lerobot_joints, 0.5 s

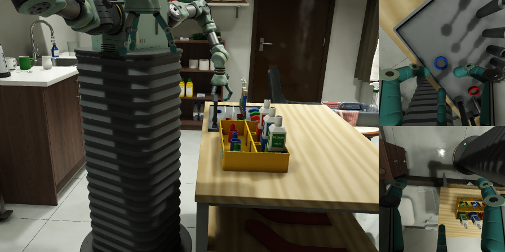R joints 112 71 -82 125 -120 139 95, 338 -343 438, 0 0 -100, 0 100 0, 142, tips 0 -82 147, 71 41 147, -71 41 147. L joints 38 103 -98 111 -115 37 32, 150 569 76, 0 0 -100, 91 42 0, 49, tips 0 33 133, 28 -16 133, -28 -16 133. Torso joints 490. Base. Camera 907 -1082 525, -47 82 -31, 87 50 1
{"right_j1.pos": 112.0, "right_j2.pos": 70.6, "right_j3.pos": -82.2, "right_j4.pos": 124.8, "right_j5.pos": -120.2, "right_j6.pos": 139.4, "right_j7.pos": 95.1, "right_grip.pos": 100, "right_thumb_x.pos": 0.0, "right_thumb_y.pos": -81.8, "right_thumb_z.pos": 146.7, "right_index_x.pos": 70.7, "right_index_y.pos": 40.8, "right_index_z.pos": 146.7, "right_middle_x.pos": -70.7, "right_middle_y.pos": 40.8, "right_middle_z.pos": 146.7, "left_j1.pos": 38.2, "left_j2.pos": 102.7, "left_j3.pos": -97.9, "left_j4.pos": 111.0, "left_j5.pos": -115.1, "left_j6.pos": 36.6, "left_j7.pos": 32.0, "left_grip.pos": 35, "left_thumb_x.pos": 0.0, "left_thumb_y.pos": 32.7, "left_thumb_z.pos": 133.3, "left_index_x.pos": 28.3, "left_index_y.pos": -16.4, "left_index_z.pos": 132.8, "left_middle_x.pos": -27.7, "left_middle_y.pos": -16.3, "left_middle_z.pos": 132.9, "t1.pos": 490.3, "forward.pos": 0.0, "left.pos": 0.0, "turn_left.pos": 0.0}

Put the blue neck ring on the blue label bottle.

{"right_j1.pos": 112.1, "right_j2.pos": 70.6, "right_j3.pos": -82.2, "right_j4.pos": 124.9, "right_j5.pos": -120.2, "right_j6.pos": 139.4, "right_j7.pos": 95.1, "right_grip.pos": 100, "right_thumb_x.pos": 0.0, "right_thumb_y.pos": -81.8, "right_thumb_z.pos": 146.7, "right_index_x.pos": 70.7, "right_index_y.pos": 40.8, "right_index_z.pos": 146.8, "right_middle_x.pos": -70.7, "right_middle_y.pos": 40.8, "right_middle_z.pos": 146.8, "left_j1.pos": 37.0, "left_j2.pos": 97.8, "left_j3.pos": -101.4, "left_j4.pos": 106.3, "left_j5.pos": -117.0, "left_j6.pos": 31.4, "left_j7.pos": 37.0, "left_grip.pos": 35, "left_thumb_x.pos": 0.0, "left_thumb_y.pos": 32.3, "left_thumb_z.pos": 133.3, "left_index_x.pos": 28.4, "left_index_y.pos": -16.4, "left_index_z.pos": 132.7, "left_middle_x.pos": -28.1, "left_middle_y.pos": -16.4, "left_middle_z.pos": 132.9, "t1.pos": 490.3, "forward.pos": -0.1, "left.pos": 0.1, "turn_left.pos": 0.0}
